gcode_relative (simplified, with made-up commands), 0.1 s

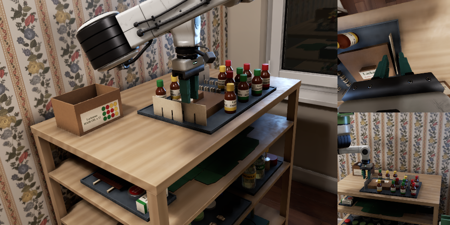R 613 -45 93, 0 0 -100, -3 100 0, 30. Base. Camera 50 644 412, 64 -67 -38, -74 -66 -8

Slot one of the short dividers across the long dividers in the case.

G91 G1 X1.6 Y0.0 Z-6.4
